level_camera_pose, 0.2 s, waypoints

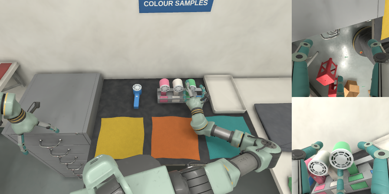R 246 749 671, -5 -9 100, 51 86 10, 97, tips 0 -57 147, 49 29 147, -49 28 146. L -502 717 363, 0 100 0, 96 0 26, 142, tips 0 82 147, 71 -41 147, -71 -41 147. Base. Camera 892, -1 78 63, 100 2 0
R561687418495491600551586510097t500500500i500500500m500500500 L375679341500600500596500526142t500500500i500500500m500500500 B500500500

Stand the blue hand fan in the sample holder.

R562687417495491599551586510098 L374679341500600500596500526142 B500500501
